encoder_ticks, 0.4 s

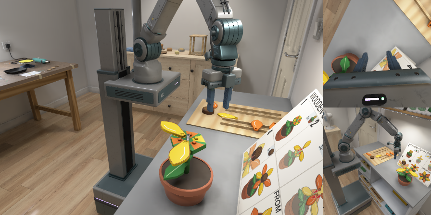R joints 22 32 -22 98 15 52 -5, 474 -321 182, 1 0 -100, 71 70 1, 49. Torso joints 538. Base. Camera 554 -963 460, -36 84 -41, 92 40 0
2296,2417,1797,3165,2223,2640,1991,49,538,0,0,2048

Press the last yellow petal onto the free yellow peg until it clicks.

2228,2391,1860,3270,2191,2549,1916,49,538,0,0,2048
